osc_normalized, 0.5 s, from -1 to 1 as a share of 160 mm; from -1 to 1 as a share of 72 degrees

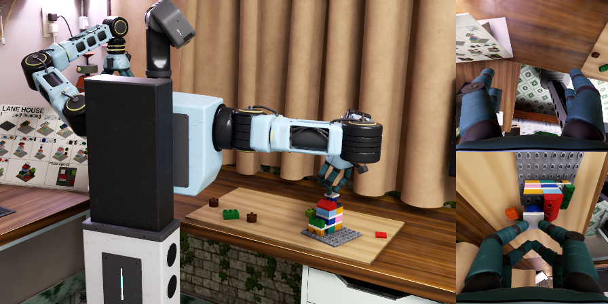R 385 -394 891, 16 31 -94, -88 47 1, 13, tips 19 -12 131, 19 17 132, -19 5 130, -19 -5 130. L 453 349 1106, 0 0 -100, 0 -100 0, 112, tips 19 66 131, 19 -66 131, -19 -66 131, -19 66 131. Base. Camera -1283 -651 1453, 91 32 -27, 33 -94 1

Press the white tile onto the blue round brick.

[0.002, 0.009, -0.090, 0.006, 0.015, 0.001, 1.00, 0.000, -0.057, 0.038, 0.000, 0.075, 0.068, 0.000, 0.079, 0.064, 0.000, -0.078, 0.064, -0.004, 0.003, 0.001, 0.000, 0.000, 0.000, -1.00, 0.000, 0.000, 0.000, 0.000, 0.000, 0.000, 0.000, 0.000, 0.000, 0.000, 0.000, 0.000, 0.000, 0.000, 0.000]
